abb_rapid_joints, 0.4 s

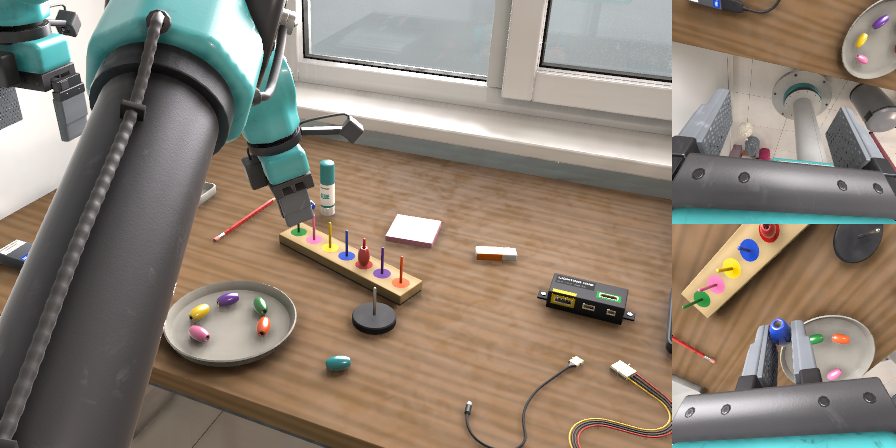R joints -23 67 70 -39 55 -84, 769 13 132, 14 -17 -98, -75 -66 1, 17. L joints -6 30 102 -25 53 22, 618 279 277, 0 0 -100, 0 -100 0, 94. Camera 28 -360 584, 80 34 -50, 39 -92 -1
T_ROB_R: MoveAbsJ [-23.1,66.6,70.0,-38.7,54.6,-83.6], vmax, fine, tool0;
T_ROB_R: g_MoveTo 17.2;
T_ROB_L: MoveAbsJ [-5.7,30.2,101.6,-25.2,53.0,21.8], vmax, fine, tool0;
T_ROB_L: g_MoveTo 94.0;

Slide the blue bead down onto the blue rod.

T_ROB_R: MoveAbsJ [-22.0,69.0,71.7,-62.1,53.9,-70.6], vmax, fine, tool0;
T_ROB_R: g_MoveTo 14.2;
